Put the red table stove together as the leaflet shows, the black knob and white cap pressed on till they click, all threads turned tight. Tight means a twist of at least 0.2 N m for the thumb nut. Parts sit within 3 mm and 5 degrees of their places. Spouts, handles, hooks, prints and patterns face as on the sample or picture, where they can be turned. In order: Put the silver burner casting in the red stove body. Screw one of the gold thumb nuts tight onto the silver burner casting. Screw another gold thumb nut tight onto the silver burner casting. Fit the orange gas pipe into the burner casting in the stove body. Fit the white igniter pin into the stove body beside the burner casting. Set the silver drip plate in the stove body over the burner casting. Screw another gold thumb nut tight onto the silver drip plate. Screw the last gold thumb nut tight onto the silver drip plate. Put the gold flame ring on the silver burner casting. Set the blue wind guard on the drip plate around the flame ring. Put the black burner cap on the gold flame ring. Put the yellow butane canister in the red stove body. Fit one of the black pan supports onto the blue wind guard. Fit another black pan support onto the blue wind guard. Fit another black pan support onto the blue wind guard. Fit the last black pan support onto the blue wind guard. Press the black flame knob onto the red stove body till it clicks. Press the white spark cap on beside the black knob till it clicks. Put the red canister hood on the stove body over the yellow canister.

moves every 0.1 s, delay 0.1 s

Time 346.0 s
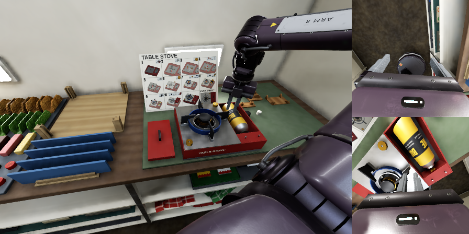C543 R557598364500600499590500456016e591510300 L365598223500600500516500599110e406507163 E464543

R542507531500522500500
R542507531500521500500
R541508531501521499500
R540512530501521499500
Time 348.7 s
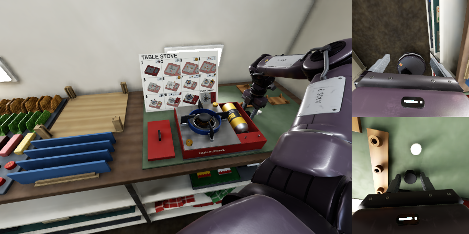C543 R596632393500600500540500408052e586534322 L365598223500600500516500599110e405507163 E464543

hold
hold
R499498498
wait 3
R500498499500500500460
R500498499500500500460
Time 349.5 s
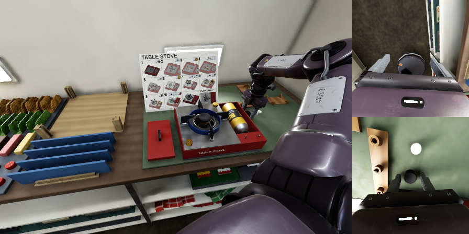C543 R596632393500600500540500408052e586534322 L365598223500600500516500599110e405507163 E464543

R500499499500500500460
hold
hold
R500498498500500500460
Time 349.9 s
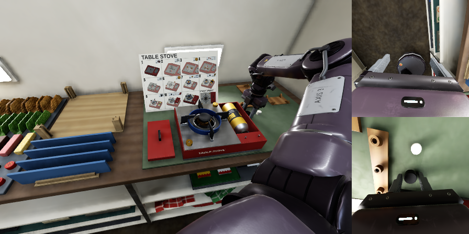C543 R596632393500600500540500408036e585534322 L365598223500600500516500599110e405507163 E464543

R500498498500500500490
R500499499500500500490
R500499499501500500490
hold
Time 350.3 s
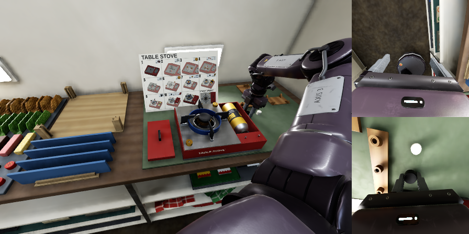C543 R596632393500600499540500408032e585534322 L365598223500600500516500599110e405507163 E464543

R500498498500500500500
hold
hold
hold
hold
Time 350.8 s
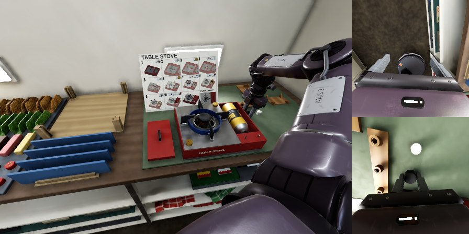C543 R596632393500600500540500408032e586534322 L365598223500600500516500599110e405507163 E464543

R500488498
R500476498
R497465495
R495460489
